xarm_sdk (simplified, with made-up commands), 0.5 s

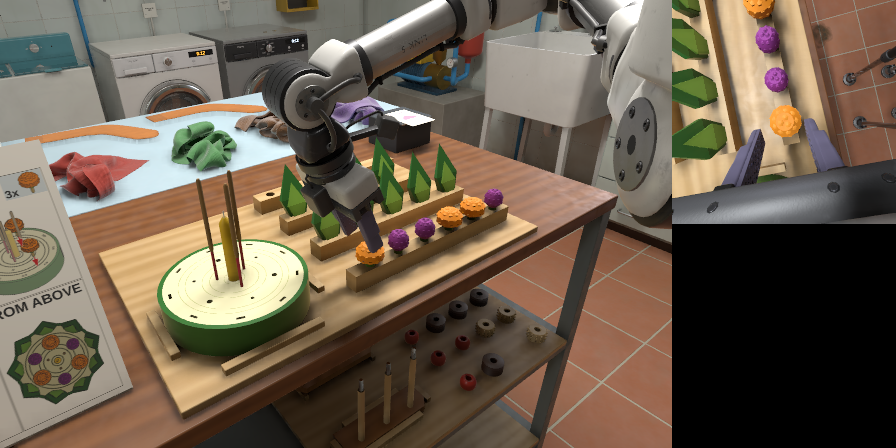R 592 19 937, 0 -38 -93, -100 1 0, 47. Base. Camera 153 367 1273, 71 -50 -50, -59 -81 -3
arm.set_servo_cartesian([592.2, 18.7, 937.1, -179.7, -22.2, -90.7])
arm.set_gripper_position(360)
base.move(0.0, 0.0, 0.0)

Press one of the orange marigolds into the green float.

arm.set_servo_cartesian([590.4, 15.9, 929.7, -179.7, -22.2, -90.7])
arm.set_gripper_position(394)
base.move(0.1, 0.1, 0.0)
